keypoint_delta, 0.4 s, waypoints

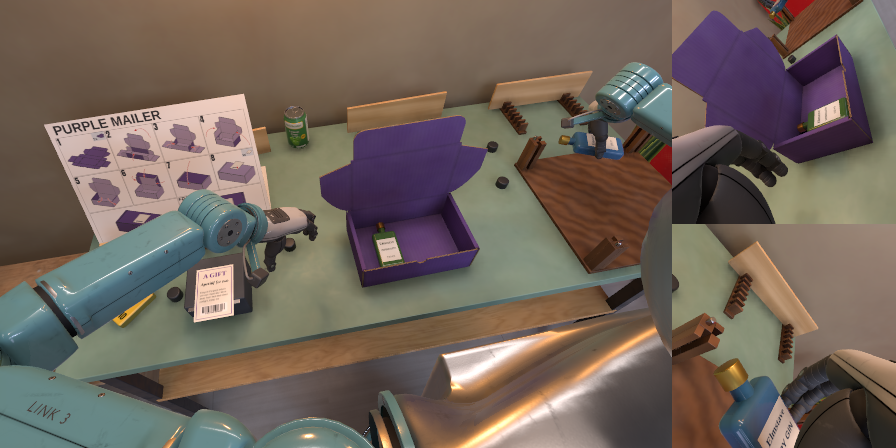R 573 553 618, 36 93 -12, 31 0 95, 53, tips 15 11 124, 21 79 125, 4 79 125. L -104 563 355, -6 100 6, -70 0 -71, 84, tips 15 3 124, 21 -96 125, 4 -96 126. Base. Camera 1517, -3 81 59, 100 4 0

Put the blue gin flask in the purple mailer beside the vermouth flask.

R411512430535501555471501532t501520497i500486498m500493499 L500500500t500500500i500500500m500500500
